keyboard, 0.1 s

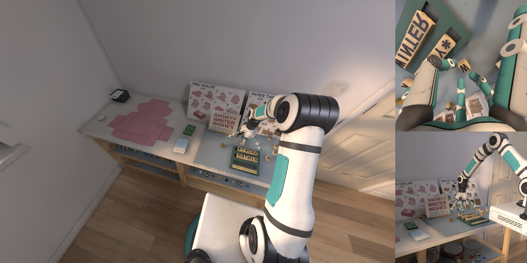R 327 763 526, 0 100 0, 46 0 89, 36, tips 0 -26 146, 113 -37 129, 15 21 147, -15 21 147, -112 -36 129. Base. Camera 828, 0 78 62, 100 0 0

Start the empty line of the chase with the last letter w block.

> d1 f2 w2 q2
